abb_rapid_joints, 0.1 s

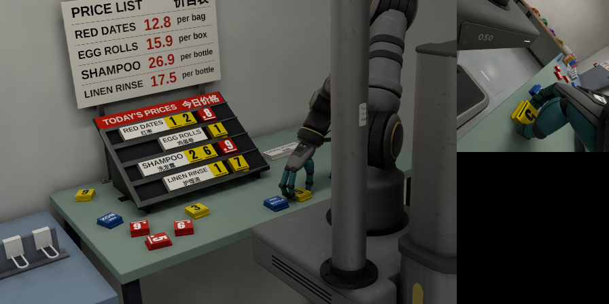R joints 65 34 40 121 12 53 -131, 335 -60 15, 0 0 -100, -10 99 0, 38, tips 13 13 105, 17 63 105, 3 64 105. Torso joints 512. Base. Camera -640 706 574, 81 -48 -34, -53 -84 -7
MoveAbsJ [65.0,33.9,39.5,121.4,12.0,52.9,-131.4], vmax, fine, tool0;
g_MoveTo 37.7;
Set_thumb [12.6,13.2,104.7];
Set_index [17.4,63.4,105.4];
Set_middle [3.0,63.6,105.0];
Set_torso [512.0];
Set_base [0.0,0.0,0.0];

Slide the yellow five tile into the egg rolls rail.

g_MoveTo 22.4;
Set_thumb [12.6,19.2,103.7];
Set_index [17.3,59.4,104.5];
Set_middle [3.0,62.6,105.0];
